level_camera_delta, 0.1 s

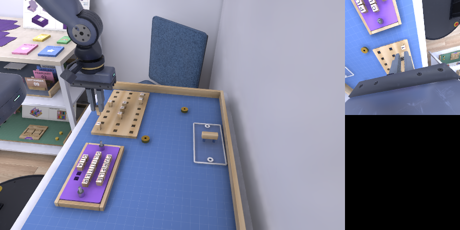R -195 413 578, -1 100 0, -100 -1 8, 12. Base. Camera 518, 3 60 80, 100 -5 0

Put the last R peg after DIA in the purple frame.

R496500447499500500488 B500500500
